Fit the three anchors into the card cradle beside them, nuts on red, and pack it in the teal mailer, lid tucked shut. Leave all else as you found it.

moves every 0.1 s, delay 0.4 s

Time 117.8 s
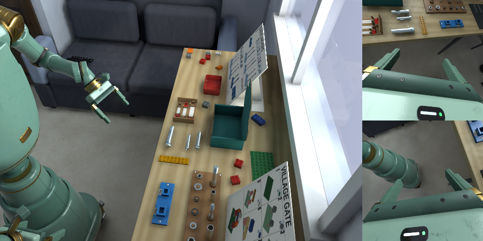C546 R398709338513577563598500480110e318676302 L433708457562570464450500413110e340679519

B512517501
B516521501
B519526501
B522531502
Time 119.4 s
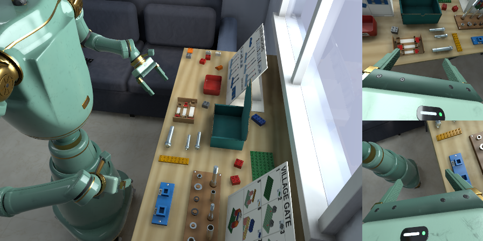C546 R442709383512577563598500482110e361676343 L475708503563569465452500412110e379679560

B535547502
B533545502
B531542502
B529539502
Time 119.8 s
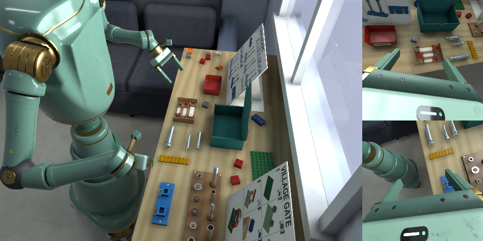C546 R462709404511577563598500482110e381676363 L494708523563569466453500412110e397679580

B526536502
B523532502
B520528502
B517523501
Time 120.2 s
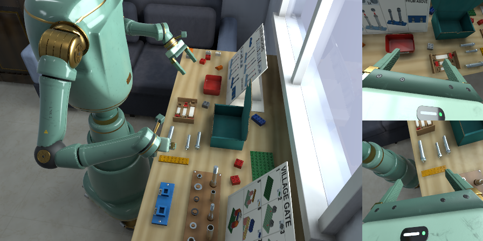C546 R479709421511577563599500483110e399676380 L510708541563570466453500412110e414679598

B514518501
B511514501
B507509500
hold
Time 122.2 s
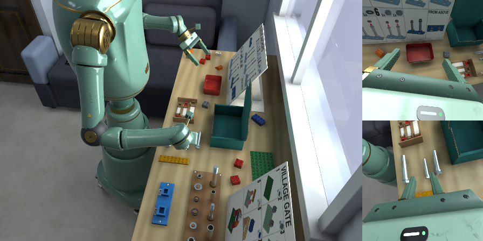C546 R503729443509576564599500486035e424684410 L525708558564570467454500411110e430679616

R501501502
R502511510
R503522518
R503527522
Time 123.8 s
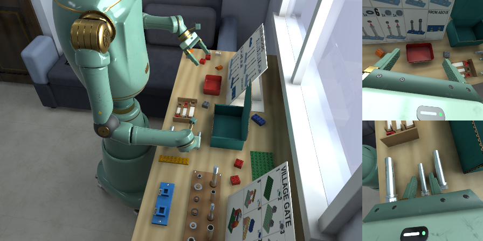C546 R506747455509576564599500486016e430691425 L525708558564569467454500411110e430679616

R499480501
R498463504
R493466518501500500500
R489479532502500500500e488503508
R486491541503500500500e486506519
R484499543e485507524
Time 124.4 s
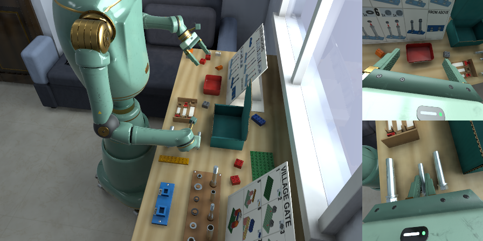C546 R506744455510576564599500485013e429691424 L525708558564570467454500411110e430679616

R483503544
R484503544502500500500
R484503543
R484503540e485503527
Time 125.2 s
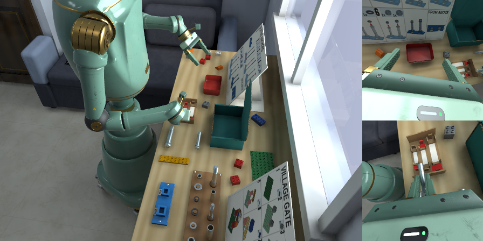C546 R495735486510574567599500485013e418694436 L525708558564570467454500411110e430679616

hold
R502500513496500501500
R505501525492500502500
R506502530490500502500
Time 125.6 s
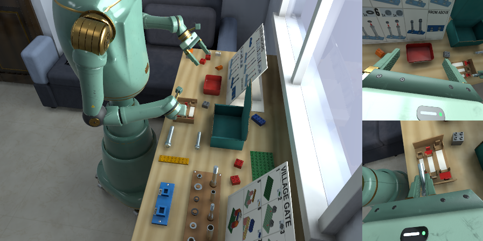C546 R493736492511573567599500484013e415694441 L525708558564569467454500411110e430679616

R505504528490500501500
R503511519493500500500
R501516509
R500514503500500500500
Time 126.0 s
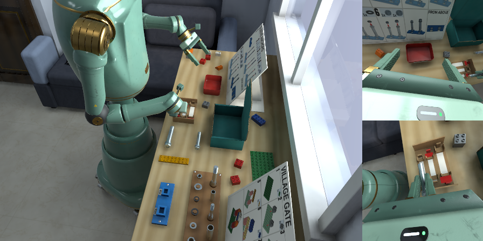C546 R494736498510577563599500484013e418695445 L525708558564570467454500411110e430679616

R500509501
R500504503
R500501506501500500500
R501502504504500499500
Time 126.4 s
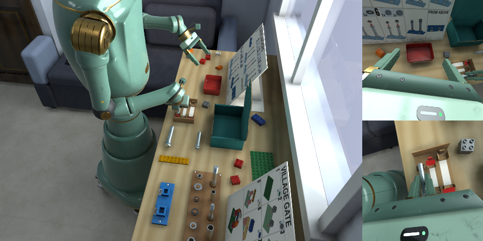C546 R495741506509583555599500484013e421695452 L525708558564569467454500411110e430679616

R500504500508500499500
R499506498510500498500
R499506498510500498500
hold
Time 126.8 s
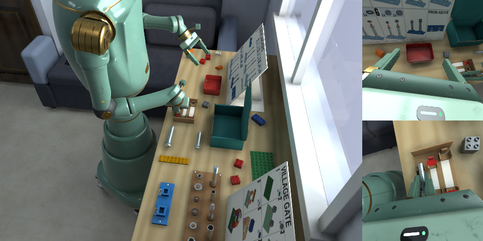C546 R495743508509583555599500484013e422695453 L525708558564569467454500411110e430679616

R500503499501500500500
hold
hold
R500503499499500500510
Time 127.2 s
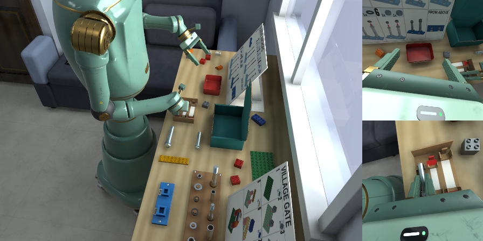C546 R496745508511574566599500485013e420695450 L525708558564569467454500411110e430679616

R500503499499500500508
hold
hold
R499496499
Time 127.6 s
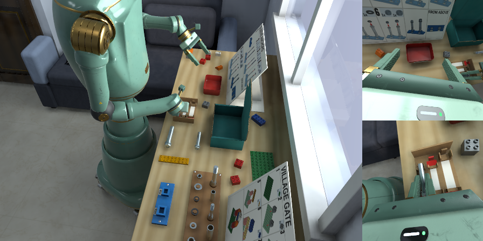C546 R496745508511573568599500485013e420695450 L525708558564569467454500411110e430679616

R498481491
R497466482500500501521
R495469471
R492481462
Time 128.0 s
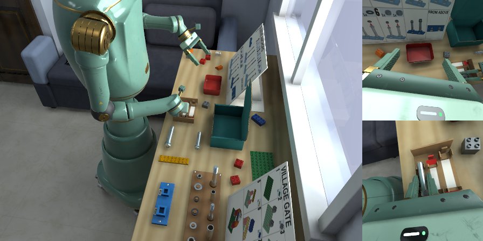C546 R496746508511573567599500485021e420695450 L525708558564569467454500411110e430679616

R490491456499500500500e487494471
R489496453e486493471
R489499451499499500500e487491469
R489500451499500501500e488489468
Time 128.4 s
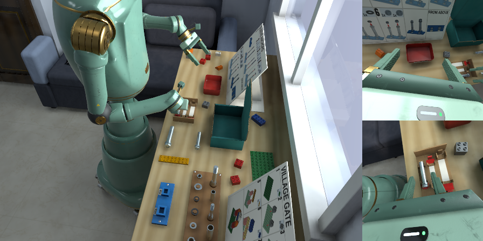C546 R494735500511574567599500484042e418695443 L525708558564569467454500411110e430679616

R489499451499500501500e488487470
R489499451498500500500e489487471
R489500451e489486473
R490499455e491486476
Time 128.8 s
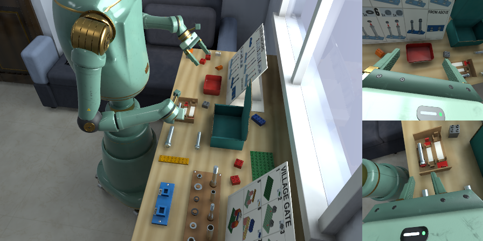C546 R490733480511575566599500484042e412692430 L525708558564569467454500411110e430679616

R494499472e496491486
R498500491499500501500
R500500500
R500500501
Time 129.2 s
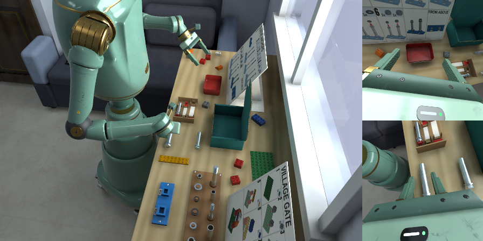C546 R485733459511576564599500484042e407686418 L525708558564569467454500411110e430679616

R500502502
R501512510
R503522518
R504527522
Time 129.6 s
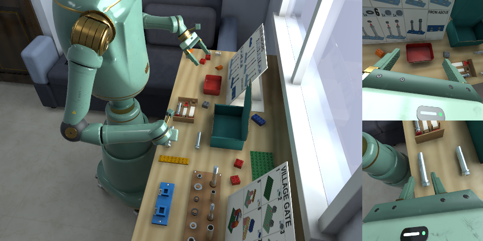C546 R484733452510577563599500484042e406684414 L525708558564569467454500411110e430679616

R504526522e506512525
R503518515e505509519
R501510508
hold
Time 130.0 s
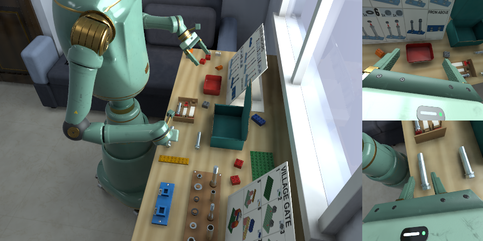C546 R484738456510577564599500484042e407686418 L525708558564570467454500411110e430679616

hold
hold
R500500500500500500460
R500500500500500500460
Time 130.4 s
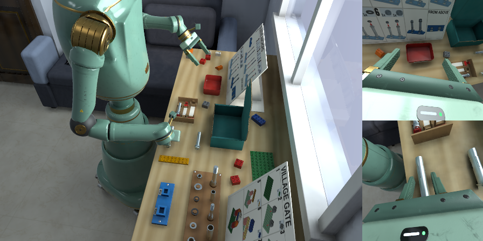C546 R486746463510577564599500484042e409690425 L525708558564570467454500411110e430679616

R500500500500500500466
hold
hold
hold
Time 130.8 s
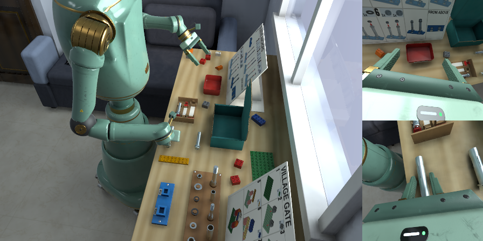C546 R486746463510577563599500484021e409690426 L525708558564569467454500411110e430679616

R514482498501500500500
R528466499
R535466510501499499500
R533476525502500499500e532506507
R528488538e529509522
R524498546502500500500e525510530
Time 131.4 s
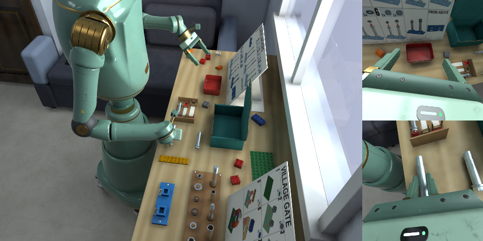C546 R490742462510576564599500484021e410690424 L525708558564569467454500411110e430679616

R522503549
R520503546501500499500
R512501529
hold
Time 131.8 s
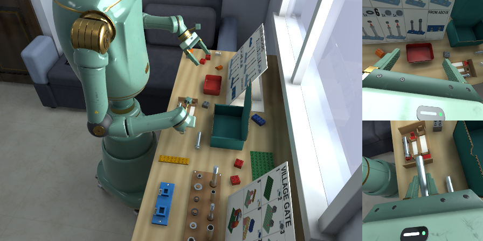C546 R503734475510575565599500485021e424692426 L525708558564570467454500411110e430679616

hold
hold
R502499514497500501500
R505499528492501501500
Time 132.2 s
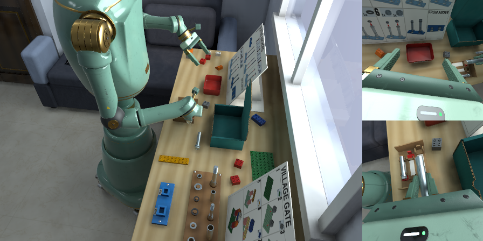C546 R510735490510574566599500485021e433694438 L525708559564570467454500411110e430679616

R506499533490501501500
R505501530490501501500
R502510519494500501500
R500516508
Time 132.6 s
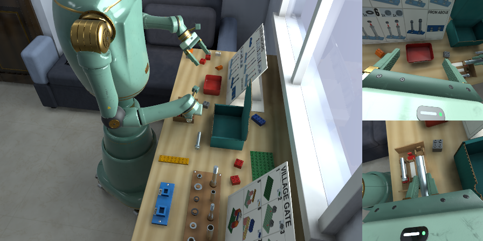C546 R510735494510577564599500485021e433694439 L525708558564570467454500411110e430679616

R499515502
R500509501
R500503503
R501501505
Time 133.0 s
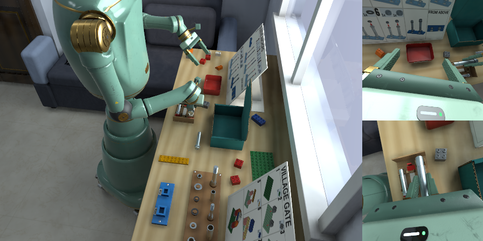C546 R512738505509584554599500484021e439694448 L525708559564570467454500411110e430679616

R500503504504500499500
R500505501509500499500
R499507498510500498500
R499507498509501498500
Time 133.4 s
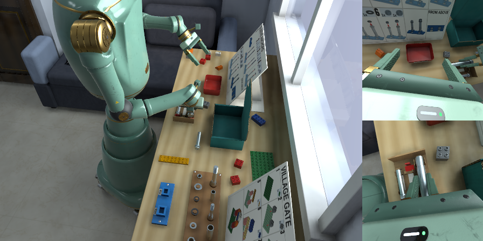C546 R512742506509583554599500484021e439694449 L525708558564570467454500411110e430679616

hold
hold
hold
hold
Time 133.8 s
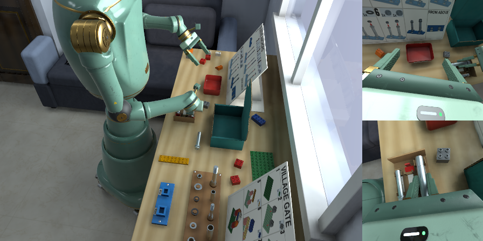C546 R512744507511575565599500484021e438695448 L525708558564570467454500411110e430679616

R499504499500500501510
R499504499500500501508
R500504499499500500500
hold
R499490496
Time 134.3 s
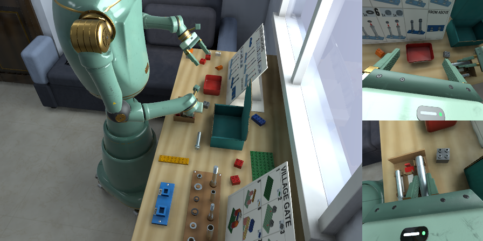C546 R512744507512574567599499483021e437695448 L525708558564569467454500411110e430679616

R498472488
R499466476498500501509e496499484
R501474465496500501500
R503484458494500501500
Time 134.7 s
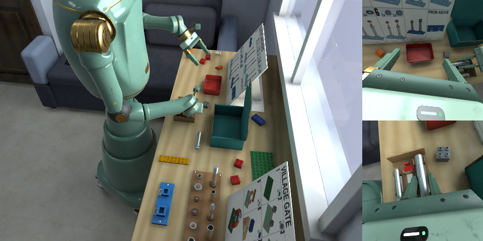C546 R512746506511574566599500484029e437695448 L525708558564570467454500411110e430679616

R504492454492500502500
R505497452491500502500
R505498451491500502500
R505498451492500502500e506492476
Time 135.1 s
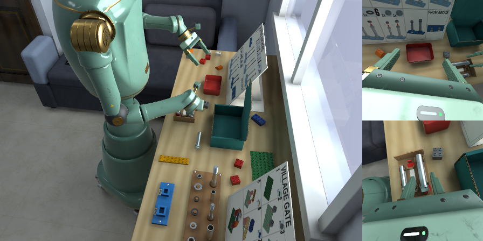C546 R512734497511576564599499483038e435694441 L525708558564569467454500411110e430679616

R505498451491500502500e506492478
R505498451491500502500e506491477
R505498451491500502500e506490477
R504498462493500501500
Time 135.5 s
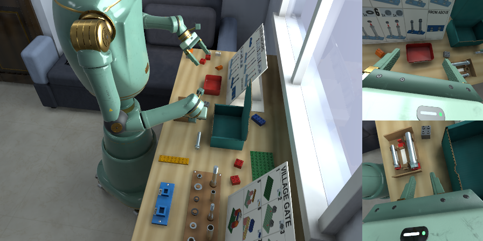C546 R514732476510584554599500483038e438692429 L525708558564569467454500411110e430679616

R501499482
R500499496
hold
hold
